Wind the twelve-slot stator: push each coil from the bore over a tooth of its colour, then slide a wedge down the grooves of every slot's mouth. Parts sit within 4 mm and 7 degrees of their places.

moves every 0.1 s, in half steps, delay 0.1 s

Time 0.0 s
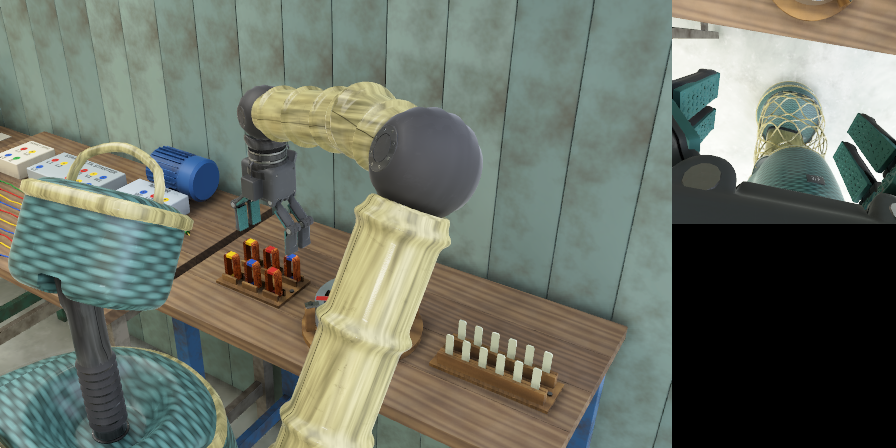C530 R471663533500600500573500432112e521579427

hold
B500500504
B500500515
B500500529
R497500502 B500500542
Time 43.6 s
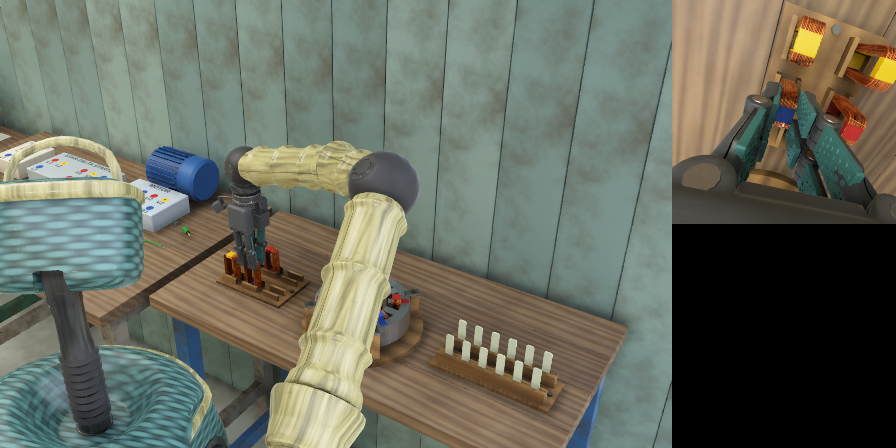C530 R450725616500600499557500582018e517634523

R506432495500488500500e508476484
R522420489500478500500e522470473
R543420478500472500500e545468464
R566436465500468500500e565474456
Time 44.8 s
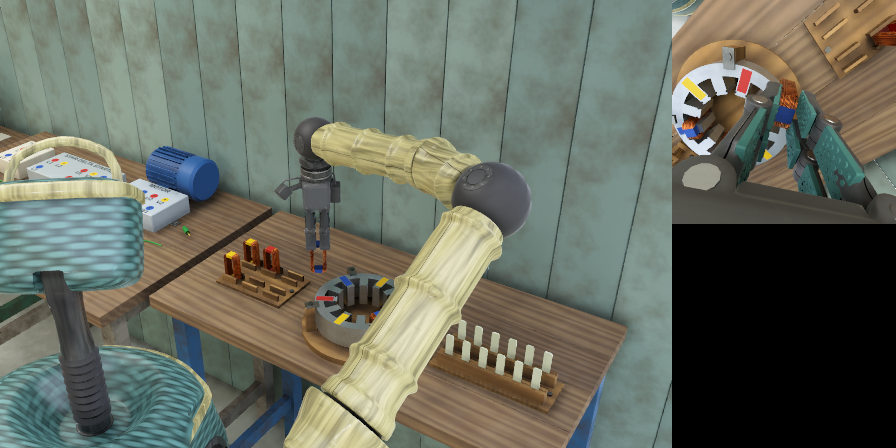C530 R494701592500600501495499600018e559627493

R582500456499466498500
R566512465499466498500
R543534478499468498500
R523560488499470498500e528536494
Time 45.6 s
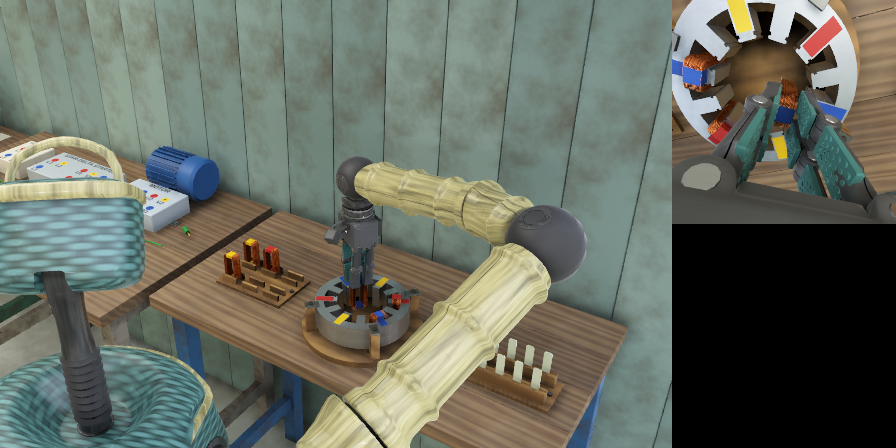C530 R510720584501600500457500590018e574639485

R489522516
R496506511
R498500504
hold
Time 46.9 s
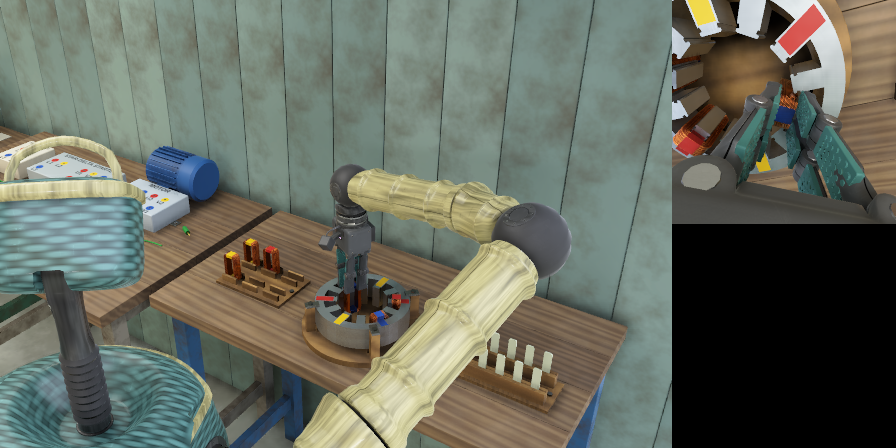C530 R507724589501600500458500591018e570641491

R490498517
R491498514504500502500
R492498513506500501500
R496498508504500502500
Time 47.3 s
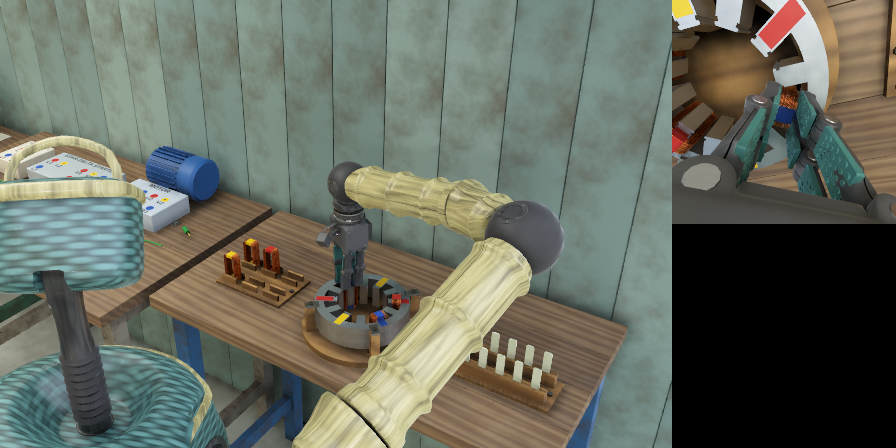C530 R505724593500600502458499591018e568641493

R498498504504500502500
R498500501504500502500
R498498501
hold
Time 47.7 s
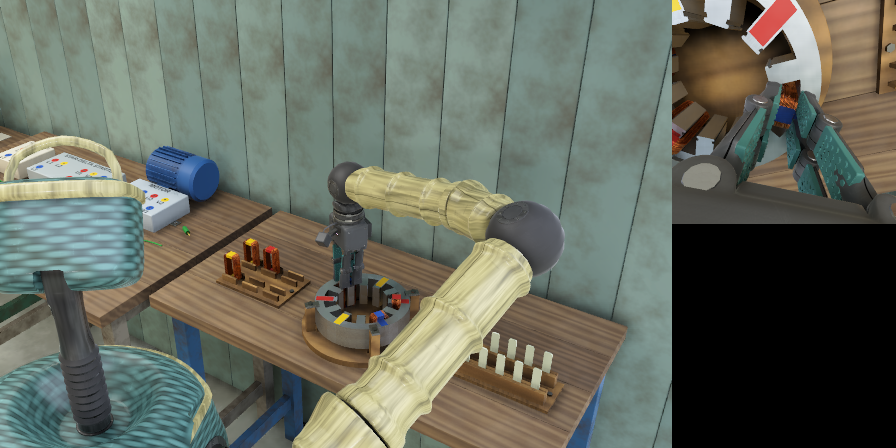C530 R505724594499600504458496590018e569641493

hold
R498498501501500502513
hold
hold
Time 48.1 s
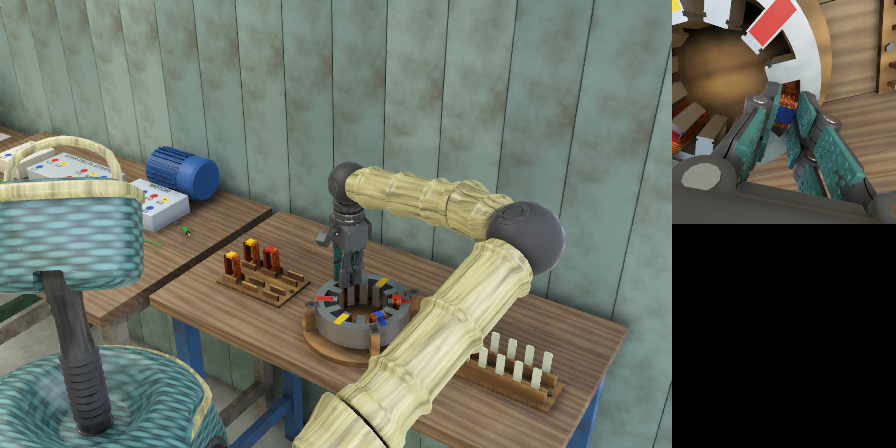C530 R505724594499600504458496590018e569641493

hold
R500494500
R500484500
R491470504499504498500e492492503
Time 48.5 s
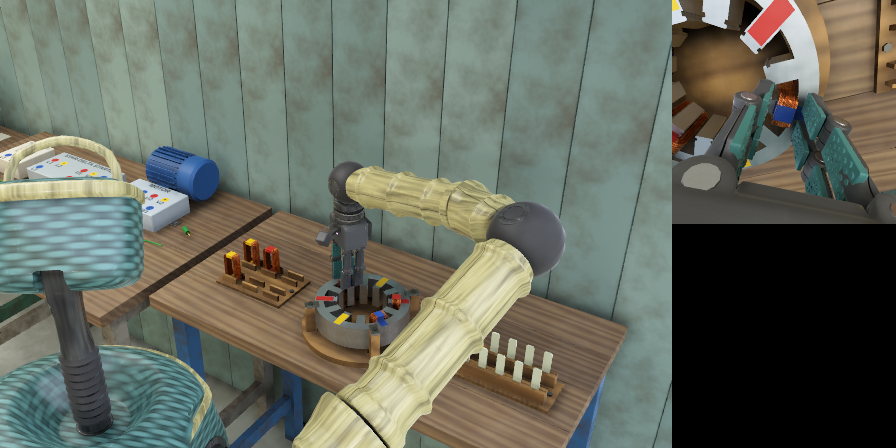C530 R505724594498600505458495590031e569641493

R480456513499514498500
R466460525500524500500
R452474536498532501500
R444488545497536500500
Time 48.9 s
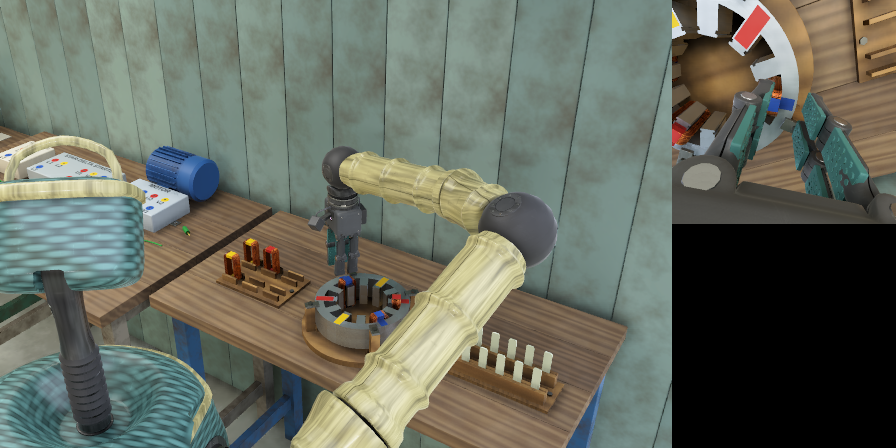C530 R501716597499600504467495594031e565637495

R440496547497538500500e437492550
R442500546500538500500e440498547
R444500545500538500500e438498544
R444500545500538500500e435498544
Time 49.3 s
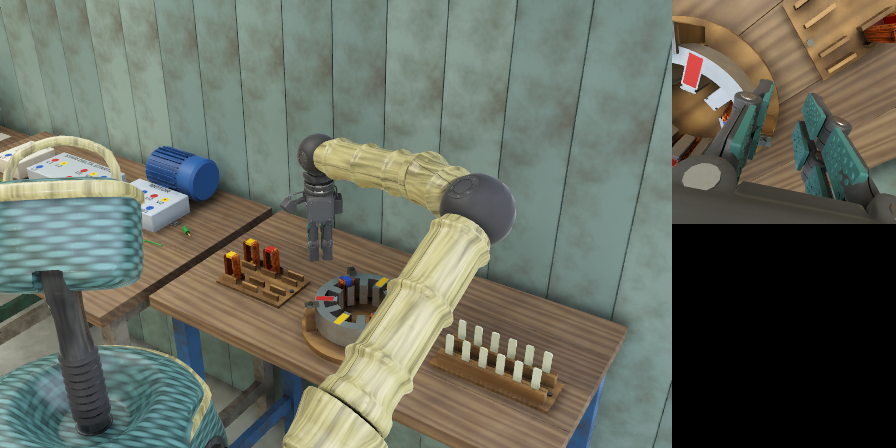C530 R489714608500600503495497600031e551635506

R441500545500536500500e434500542
R442500546498536501500e431502542
R444500545498538501500e430504540
R444504545500538500500e432508539
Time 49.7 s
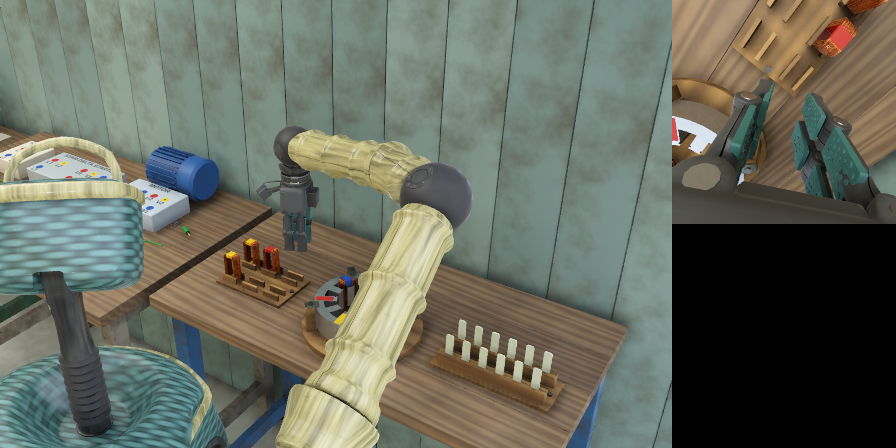C530 R476714618500600501524499597031e536635516

R442506543500536500500e430512537
R447512540500534500500e435514534
R460520533500528500500e449518528
R476524521500518500500e467516520
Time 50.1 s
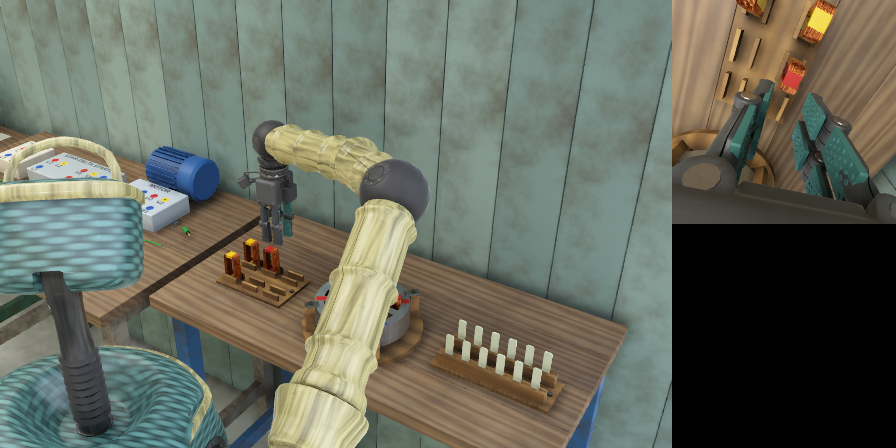C530 R464716628500600500550500586031e520638524

R489520508e487512510
R496512501
hold
hold
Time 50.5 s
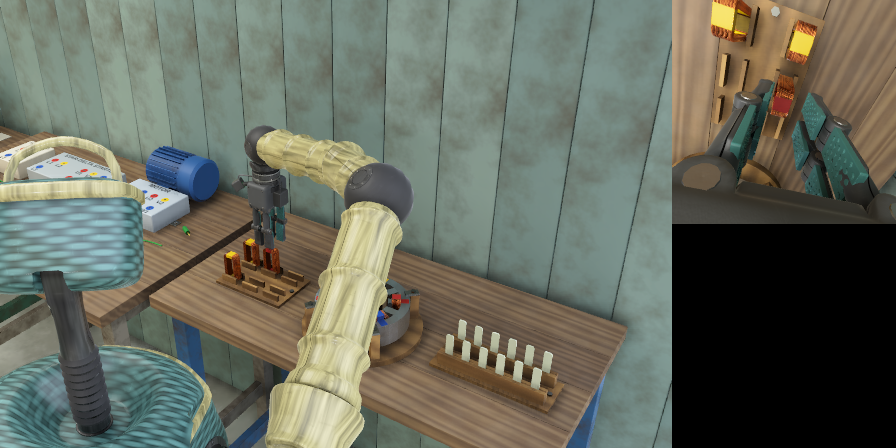C530 R460720631500600500557500582031e516641527

R500500500
hold
R499504498
R499510496
R500518497
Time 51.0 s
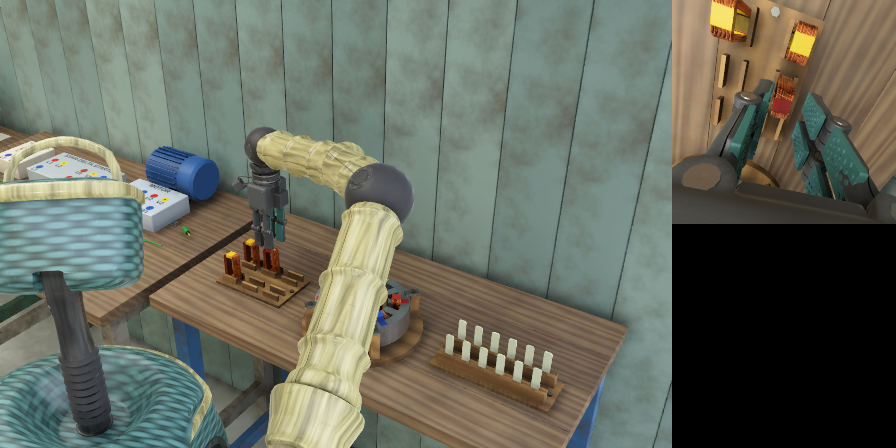C530 R460721631500600500557500582031e516641527

R499522498
R499520498
R499514498
R500506500
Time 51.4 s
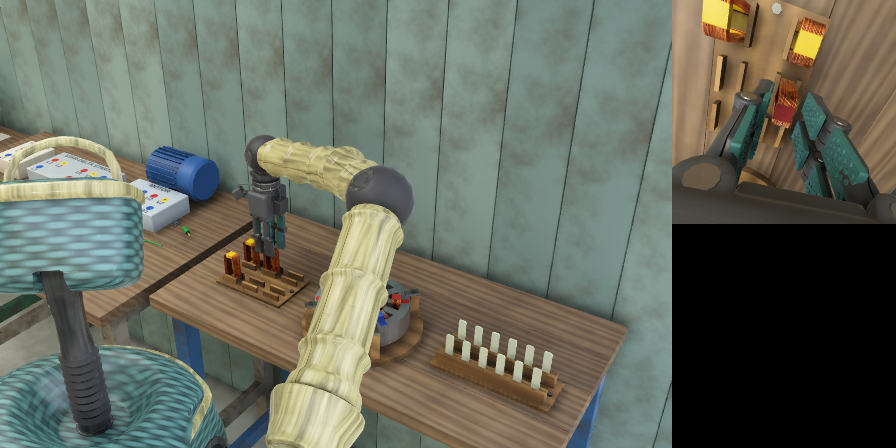C530 R460726630500600500557500582031e517642527

hold
hold
hold
R500500500500500500469
R500500500
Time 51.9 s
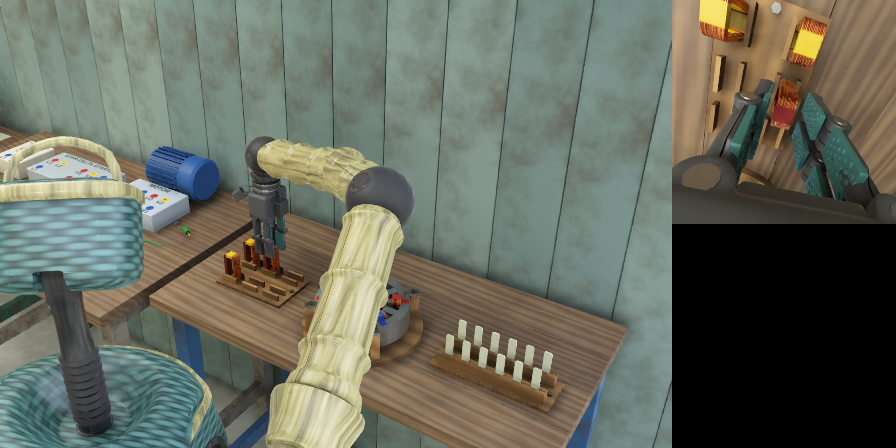C530 R460726630500600500557500582031e516643527

hold
hold
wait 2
R500492500
R500480500
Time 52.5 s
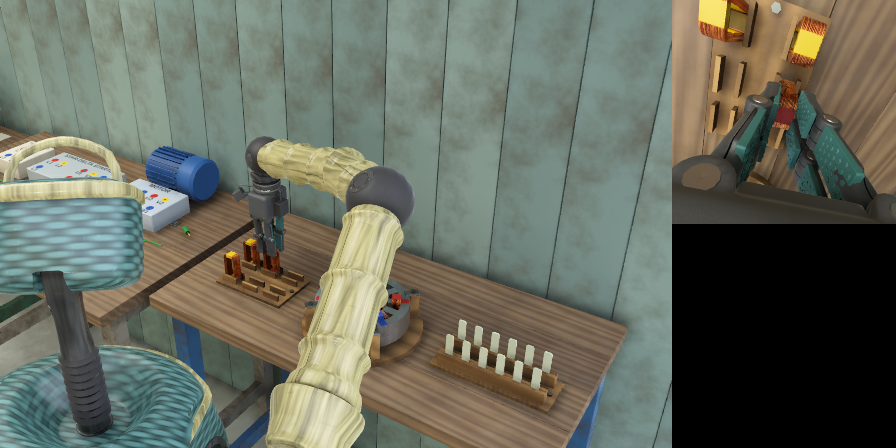C530 R460726630500600500557500582018e516643527

R500456497500506500500
R504432492500514500500e502468486
R517418480500520500500e516458475
R535420464500528500500e536446461
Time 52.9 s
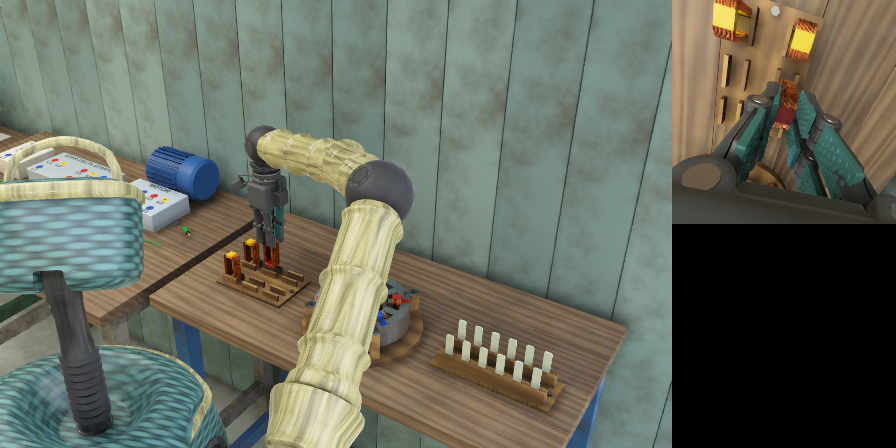C530 R461715629500600500563500578018e518635524

R551436444500532500500e552442449
R561454431500532500500e567446439
R567470427499534498500
R571482424497534500500
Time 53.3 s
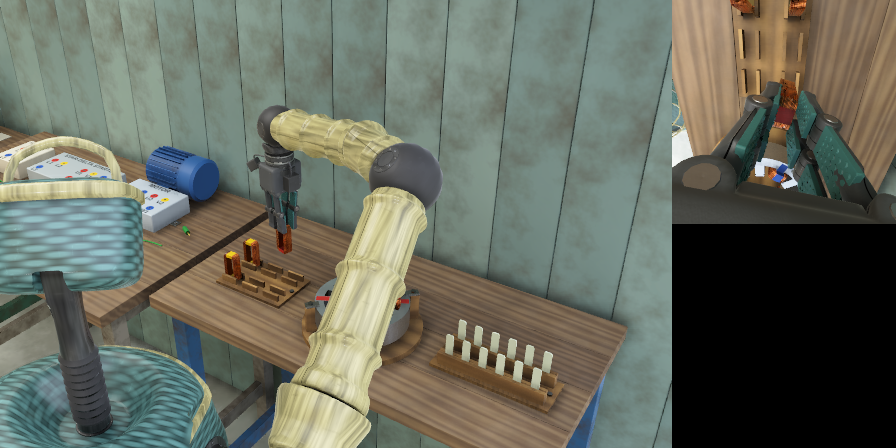C530 R473702616500600501580499561018e531623510

R571492424497532500500e569466433
R572496423498532501500e570472430
R572500423498534501500e564472429
R571498421499534498500e560474427
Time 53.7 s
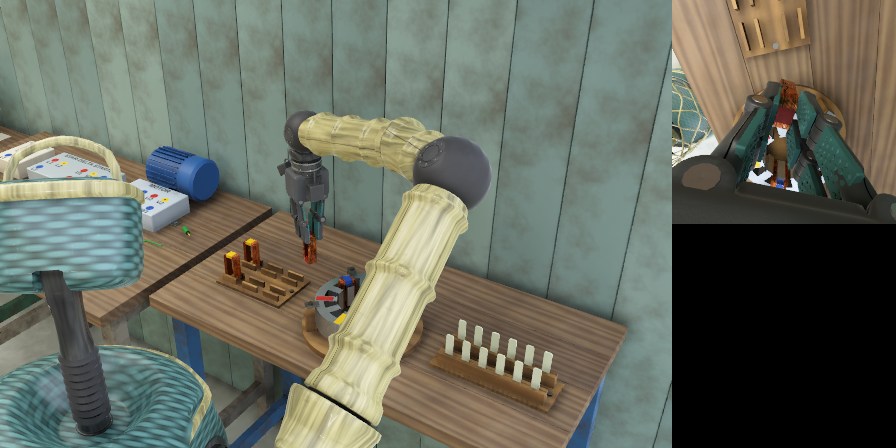C530 R486701601500600501591500542018e543617499

R568498424499532498500e556478428
R564500429499532498500e548482431
R554512442497534500500
R536534461498534501500
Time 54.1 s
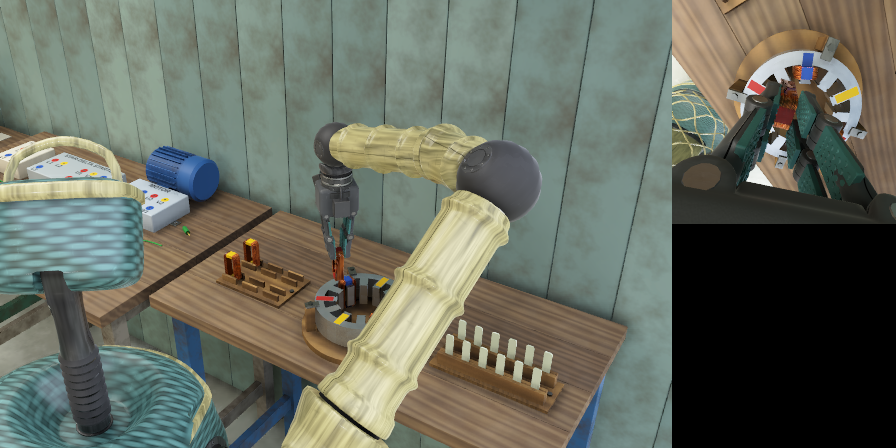C530 R501701585501600501598499517018e555612482

R520560480499530498500
R508578491499524498500e501512514
R496580498500516500500e499520526
R487566500e495518526
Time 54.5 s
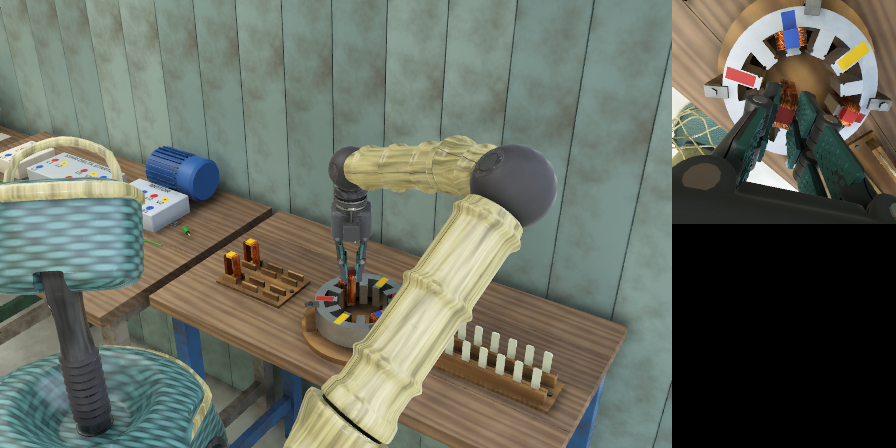C530 R507713579501600500600499495018e558613479

R483544500e491512522
R481522502e492506516
R486508501
hold
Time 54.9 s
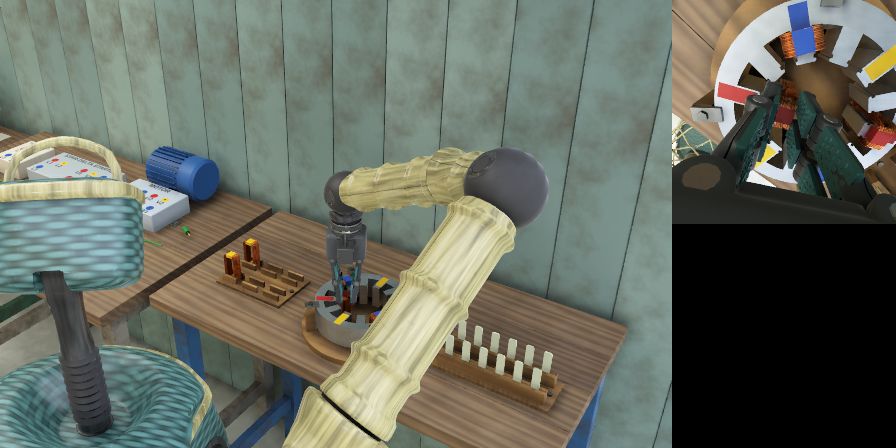C530 R504724579501600500600499492018e557615484

hold
hold
R494500499
R490500500
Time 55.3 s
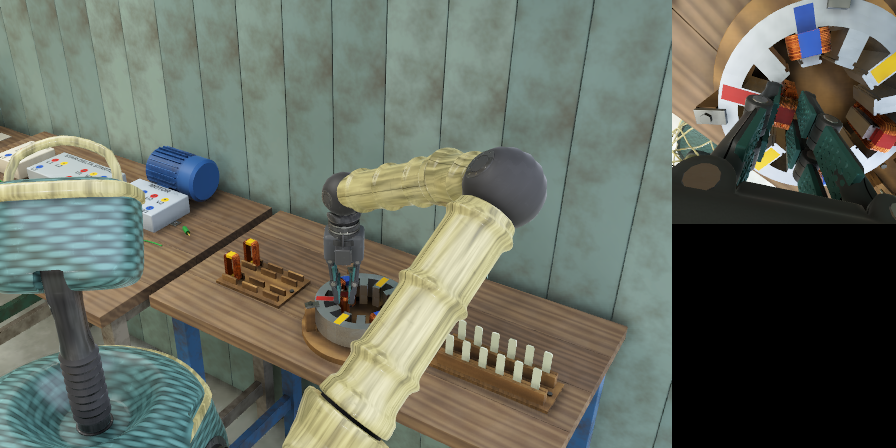C530 R503724579500600500600500492018e557615485

R488500501
R488498501
R488498501
R486498501
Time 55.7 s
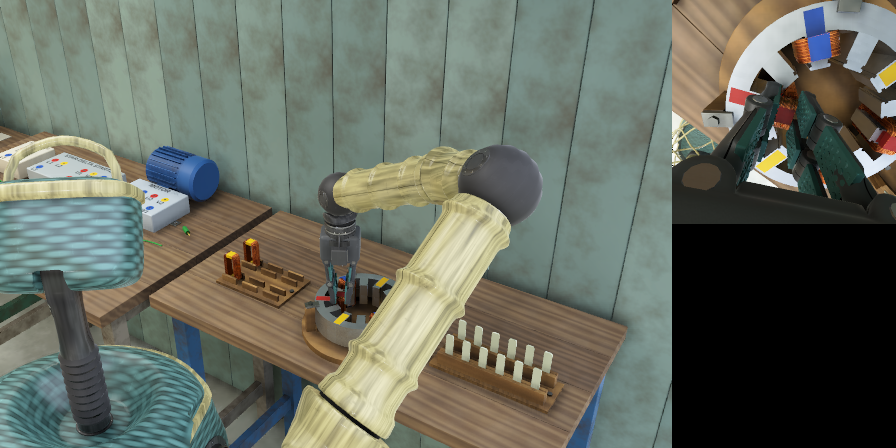C530 R501724579500600500600500492018e555615486

R481500502
R478500501500500503500
R483498500499500506500
R487498500501500504500
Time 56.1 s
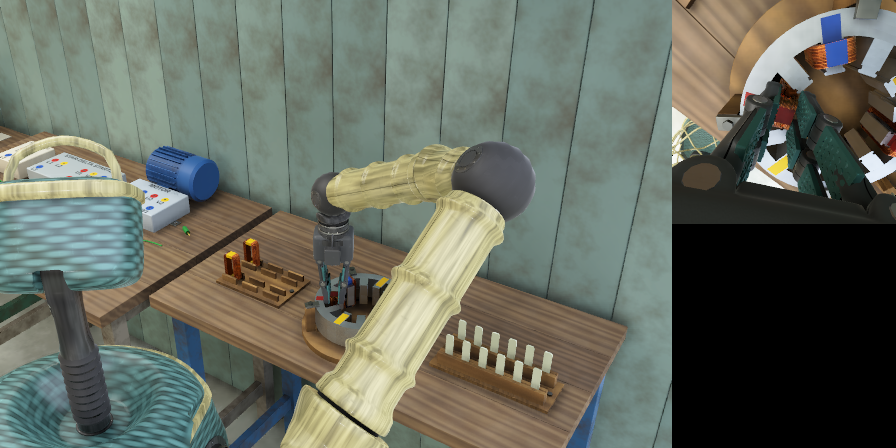C530 R497724580500600500600500492018e553615487

R490498500501500504500
R493498500501500504500
hold
R497500500500500503500
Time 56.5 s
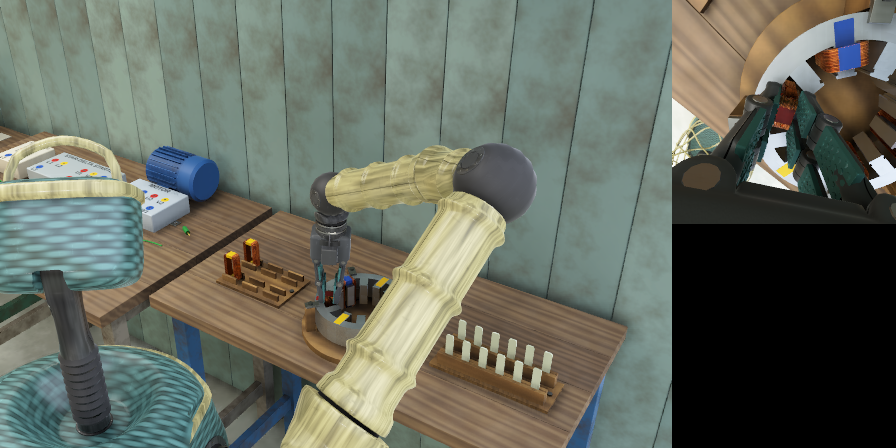C530 R495724580497600500600503492018e554615487

hold
hold
R497500500501500502513
Re507508500
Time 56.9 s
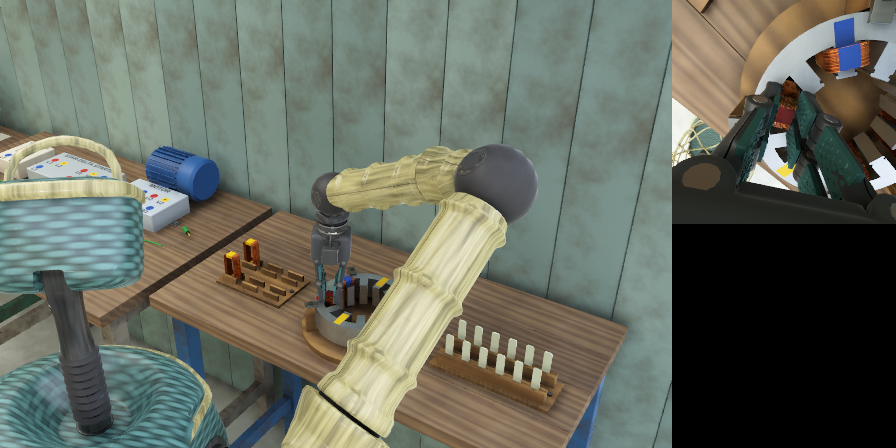C530 R495724580496600500600504492018e554616487

hold
R500500500
R500494500
R500482500
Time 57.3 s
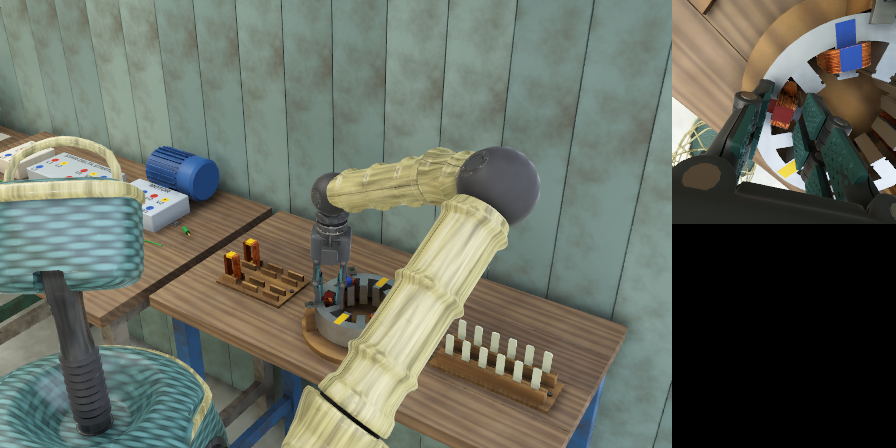C530 R495724580495600500600505492031e555616487

R492468506500496500500
R478456514499486498500
R458458531500476497500e474500525
R436474548502468499500e462512546
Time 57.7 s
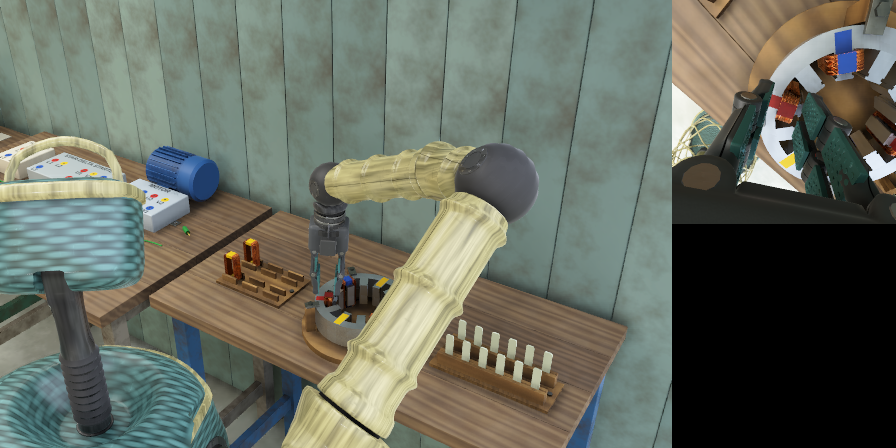C530 R492716582496600500600504499031e552615489

R426490558500464500500e449518561
R423498561500462497500e442522566
R422500559502462499500e443526563
R421500557502462499500e441530562
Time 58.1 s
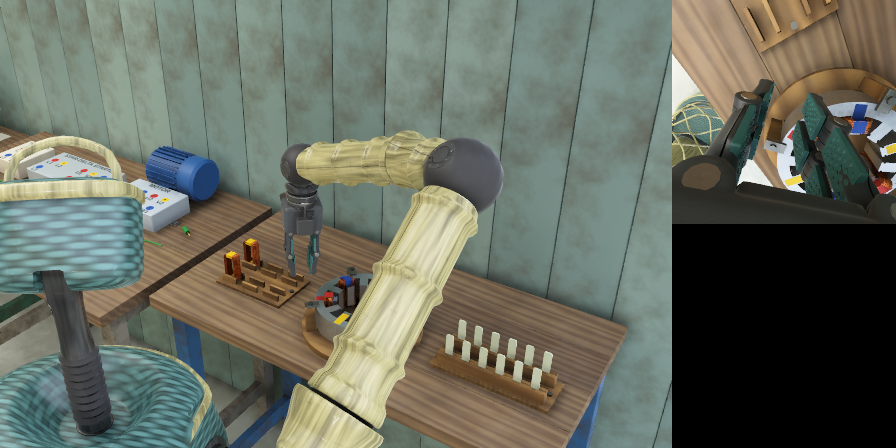C530 R478714594497600499597503523031e543618499

R422502559502462499500
R423502558502462499500
R423500558502462499500
R423500558503464500500e431536552
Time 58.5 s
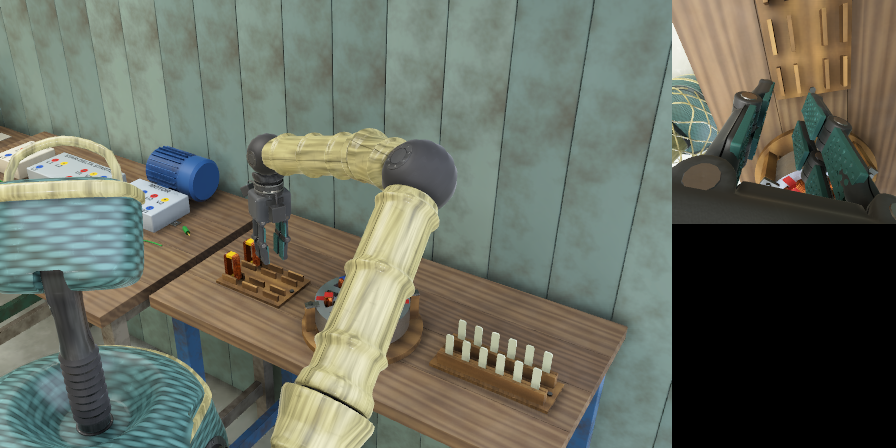C530 R461714607498600498586502550031e528625513

R425502557503464500500e434540549
R429508556503462498500e432542546
R440514547503466498500
R454522535502472499500
